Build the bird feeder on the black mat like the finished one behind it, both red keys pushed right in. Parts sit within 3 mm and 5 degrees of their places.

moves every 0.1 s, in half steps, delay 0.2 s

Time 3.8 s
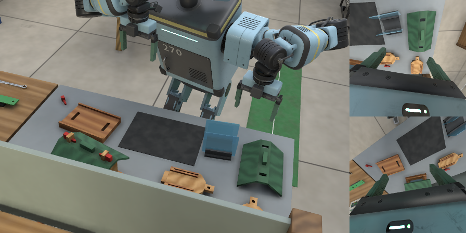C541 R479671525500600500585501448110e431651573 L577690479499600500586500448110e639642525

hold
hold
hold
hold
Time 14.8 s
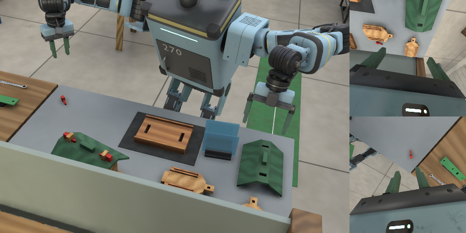C541 R402701563500600500417500444040e393666636 L582690460486594468593501463110e645648528

L518484426462490519500e521536508
L516480425459492519500e520540506
L511474426457494520500e516544501
L506472430457496520500e514546500
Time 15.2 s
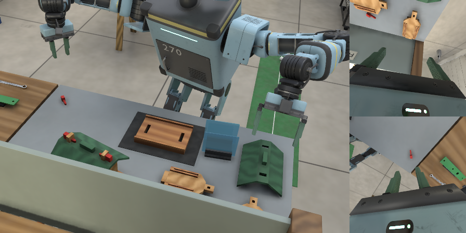C541 R402701563500600500417500444040e393666636 L586687443478579443595505470110e650655530

L498470435455500519500e511548497
L490462441454504521500e507550493
L477460450453508518500e501550487
L467454458453514515500e500544488
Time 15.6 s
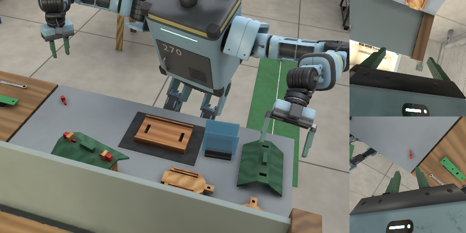C541 R402701563500600500417500444040e393666636 L587680428469552420595509469110e653665530

L458456469452520512500e497540486
L453448480449522506500e493536481
L453450489448522496500e488532481
L452452498448524489500
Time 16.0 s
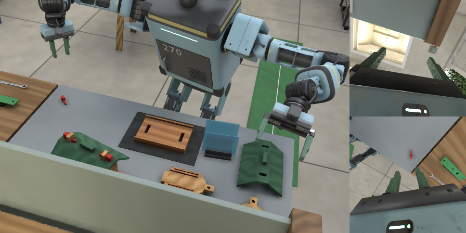C541 R402701563500600500417500444040e393666636 L581671421457522412590507457110e653675527

L449456506445526482500
L445462515445526479500
L438470523447526476500e485514479
L432478533447530471500e483502478
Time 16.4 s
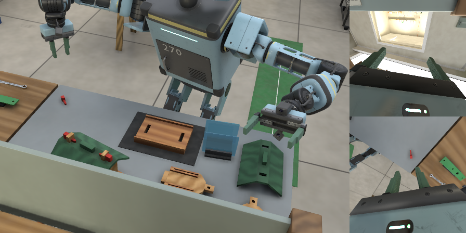C541 R402701563500600500417500444040e393666636 L569660420440489421579476443110e650682523

L424488542446534466500e481498474
L415510553444536458500e480498476
L419516558445536456500
L430532555452534456500
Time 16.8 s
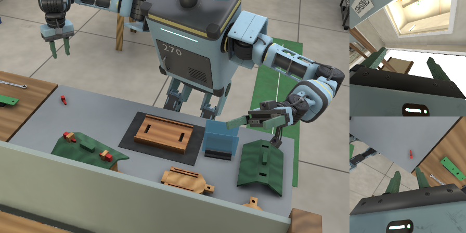C541 R402701563500600500417501444040e393667636 L556657426424478439561444444110e646684518

L439546552456534453500e479490477
L449554548457534452500e479484480
L461562544461534449500e478480479
L474570538465532447500e482478484
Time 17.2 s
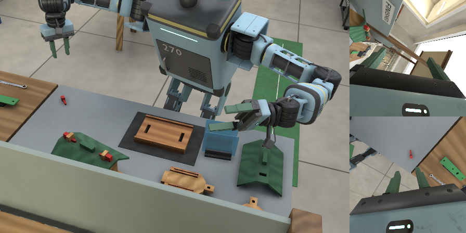C541 R402701563500600500417500444040e393666636 L539664439404493472517408465110e641682513

L488574530466528445500e480476483
L502572520467526446500e484476488
L517570511470524446500e484472488
L531568503474520444500e485470490
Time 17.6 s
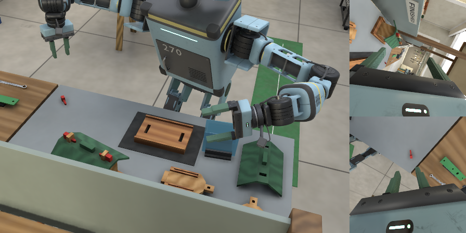C541 R402701563500600500417500444040e393666636 L534680447404528491473404492110e637678509

Re503496502 L543560496476518445500e485468493
L552552488479514447500e486468496
L562544484483510449500e489470498
L566530482484510450500e489474498
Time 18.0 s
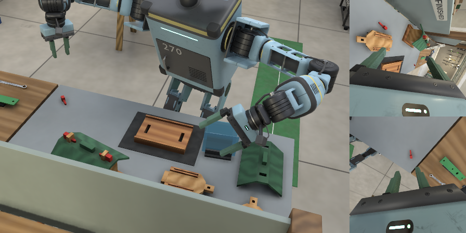C541 R402701563500600500417500444040e393665636 L539692447420560496440421514110e634671507

L569522480486506451500e489476498
L572516479487504454500e493472503
L569506480488502459500e495472504
L568500482490500463500e497476505
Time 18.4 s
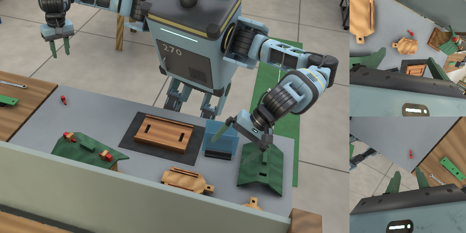C541 R402701563500600500417500444040e393666636 L555701443451587490415455528110e631666507

L562496484492498467500e495476504
L558494487493498470500
L551490487495498473500
L544492490497496479500
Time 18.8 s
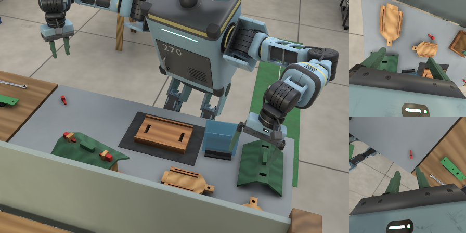C541 R402701563500600500417500444040e393666636 L570701439476596484406481530110e631660508

L535490494496496483500
L527492495497498486500e498488503
L517494496499500490500e496488502
L508498498e499494502
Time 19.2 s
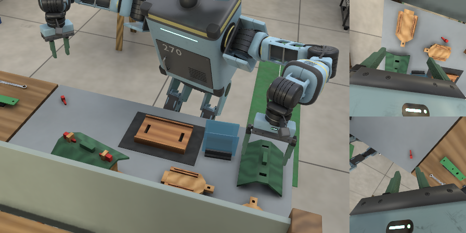C541 R402701563500600500417500444040e393666636 L578699437490598481404495528110e630658508

L503500499
hold
hold
L499520502498500499460
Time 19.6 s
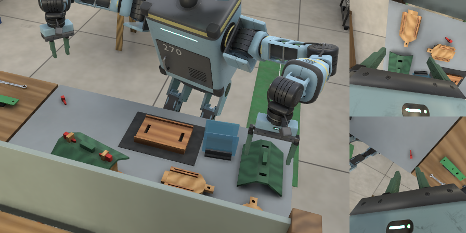C541 R402701563500600500417500444040e393666636 L581698437494598480404500528110e630657508

L499544502498500499460e511530497
L500572500500500500460e513554491
L501592498500500500460e515558495
R500500500 L502608501500498500468
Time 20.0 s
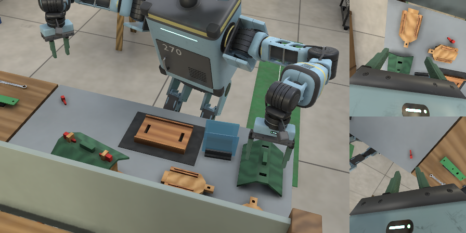C541 R402701563500600500417500444040e393666636 L580703437495598480404500528097e631659508

L501610503
L499604502
L499594502
L500570500
